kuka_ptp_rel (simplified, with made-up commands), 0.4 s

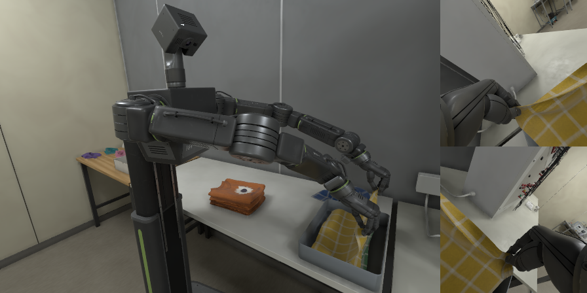R joints 84 -1 -118 64 49 -59 103, 625 48 148, 10 3 -99, 98 -20 9, 0, tips 14 35 104, 18 45 106, 2 38 105, -11 39 102, -23 40 92. L joints 77 41 -99 62 78 -29 17, 689 274 165, 8 -2 -100, -97 23 -8, 0, tips 14 -38 103, 18 -44 106, 4 -37 105, -11 -38 102, -23 -40 91. Torso joints 811. Base. Camera 511 -588 547, -45 86 -25, 89 45 -6

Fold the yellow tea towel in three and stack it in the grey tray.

R: PTP_REL {A1 -4.95, A2 1.05, A3 5.45, A4 -0.74, A5 -4.65, A6 -1.87, A7 -2.35}
L: PTP_REL {A1 -1.57, A2 0.75, A3 -0.97, A4 1.19, A5 -1.93, A6 0.91, A7 1.94}
L: GRIP(0.5)
